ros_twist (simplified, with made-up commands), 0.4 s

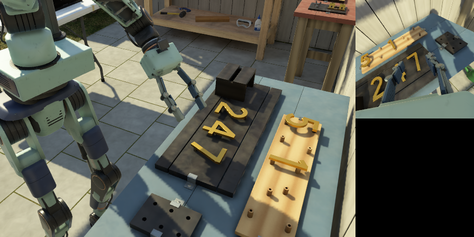R 519 150 142, 76 -13 -64, -17 -99 -1, 70. Base. Camera 940 -419 633, -51 62 -60, 78 63 0

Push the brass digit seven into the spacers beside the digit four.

twist: {linear: {x: -0.012, y: 0.003, z: 0.011}, angular: {x: 0.00, y: 0.00, z: 0.00}}
gripper: {position: 0.070}
cmd_vel: {linear: {x: 0.000, y: 0.000}, angular: {z: 0.000}}
